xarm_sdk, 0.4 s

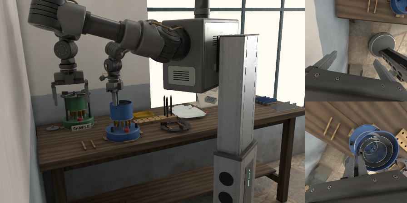R 534 49 217, 0 -1 -100, 31 -95 1, 13. L 431 401 321, 0 0 -100, -61 -79 0, 110. Base. Camera -478 1051 582, 59 -77 -25, -80 -60 -3
right.set_servo_cartesian([534.5, 48.7, 216.6, 179.4, 0.1, 18.2])
right.set_gripper_position(100)
left.set_servo_cartesian([430.9, 401.4, 320.6, -179.8, 0.1, -37.5])
left.set_gripper_position(850)
base.move(0.0, 0.0, 0.0)

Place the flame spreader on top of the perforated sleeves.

right.set_servo_cartesian([515.0, -19.6, 252.0, 179.2, -2.6, 9.3])
right.set_gripper_position(269)
left.set_servo_cartesian([430.5, 401.1, 321.0, -179.8, 0.1, -37.5])
